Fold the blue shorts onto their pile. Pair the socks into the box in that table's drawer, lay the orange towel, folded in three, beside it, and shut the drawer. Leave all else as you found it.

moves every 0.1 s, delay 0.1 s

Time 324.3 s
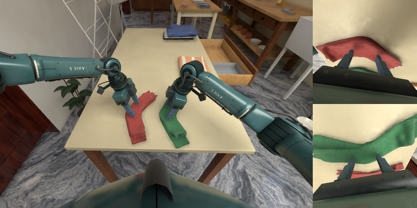C545 R514612356469595503493501400065e582577300 L479614358531595495516500599064e412535311 E500546

hold
hold
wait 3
R499501500 L500502500
R499503500 L501504499
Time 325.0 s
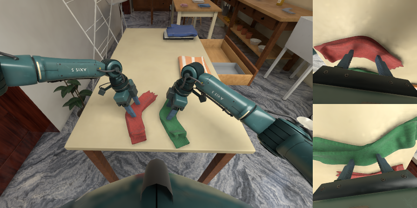C545 R514613356469595503493500400065e582577300 L479615358531595495516500599064e412535311 E500546

R498504500 L502505499
R499504500 L502504500
R499504500 L501504500
R499504500 L501504500
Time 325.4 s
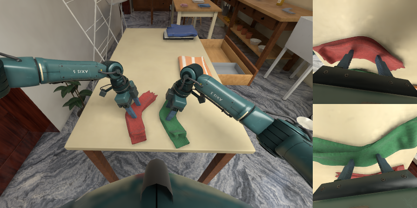C545 R514615356469595502493500400065e581577300 L480617358531595495516500599064e412536312 E500546

R498504500 L501504500
R499503500500500500496 L501504500500499500496
R499503500 L501504500
R499504500 L502505500500500500500
